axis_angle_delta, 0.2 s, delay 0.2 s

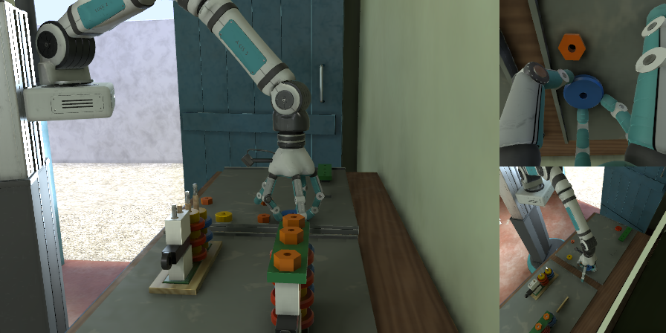R 542 -405 32, 0 0 -100, 98 18 0, 52, tips 0 -33 146, 104 -34 137, 20 28 146, -20 28 146, -102 -33 138. Base. Camera 213 -1340 358, 24 95 -22, 97 -25 -3

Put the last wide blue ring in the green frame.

position: -4.4 -2.2 5.7; rotation: -0.01 0.00 -1.00 7.9; gripper: 3.7; thumb: 0.0 0.7 -0.2; index: -0.4 0.1 0.4; middle: -0.4 -0.6 -0.2; ring: 0.3 -0.4 -0.2; little: 1.0 0.3 0.7
base: 0.0 0.0 0.0
